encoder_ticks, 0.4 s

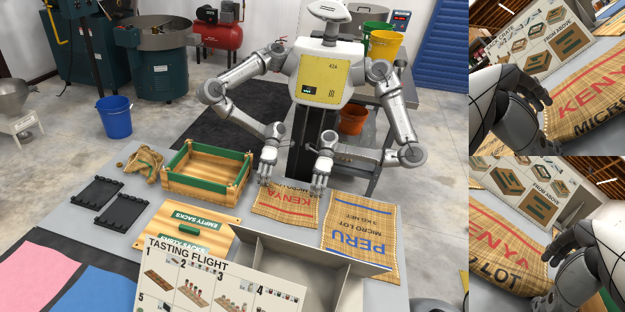R joints 72 46 -123 128 -11 -91 132, 538 -122 38, 42 1 -91, 91 1 42, 55, tips 13 15 134, 25 86 135, 6 87 135, -12 86 131. L joints 38 38 -84 124 -21 -92 96, 531 79 39, 42 0 -91, -91 -1 -42, 55, tips 13 -15 134, 25 -86 136, 6 -86 135, -12 -87 131. Torso joints 716. Base. Camera 1537 58 918, -76 -25 -60, -33 94 2
2871,2570,648,3505,1919,1012,3553,55,13,15,134,25,86,135,6,87,135,-12,86,131,2485,2485,1097,3461,1807,996,3135,55,13,-15,134,25,-86,136,6,-86,135,-12,-87,131,716,0,0,2048

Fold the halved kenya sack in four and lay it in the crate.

2880,2580,648,3516,1923,1027,3544,55,13,15,134,25,86,135,6,87,135,-12,86,132,2489,2493,1100,3474,1819,999,3124,55,13,-15,134,25,-86,136,6,-86,135,-12,-87,131,716,0,0,2048
